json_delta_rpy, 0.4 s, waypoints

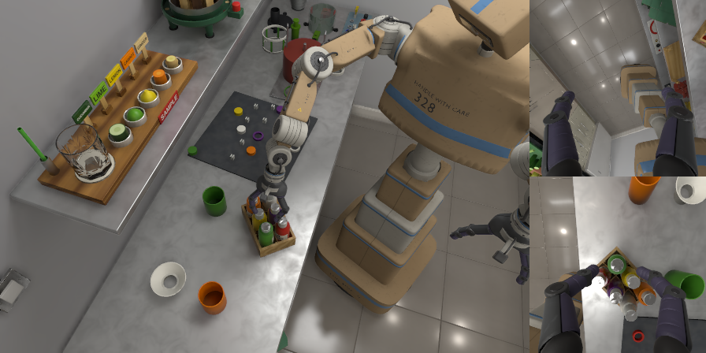R 603 -239 222, 33 10 -94, 34 -94 2, 55, tips 0 -36 146, 0 36 146. L 455 280 488, 0 0 -100, 0 -100 0, 126, tips 0 75 146, 0 -74 147. Base. Camera 1007 155 1260, -40 -39 -83, -69 73 -1

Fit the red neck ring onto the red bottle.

{"right": {"position": {"x": -113.2, "y": -90.5, "z": -46.5}, "rotation": {"roll": 0.4, "pitch": 0.2, "yaw": -14.7}, "thumb": {"thumb_x": 0.0, "thumb_y": -0.3, "thumb_z": 0.0}, "index": {"index_x": 0.0, "index_y": 0.4, "index_z": 0.0}}, "left": {"position": {"x": -0.3, "y": -0.7, "z": 0.4}}}
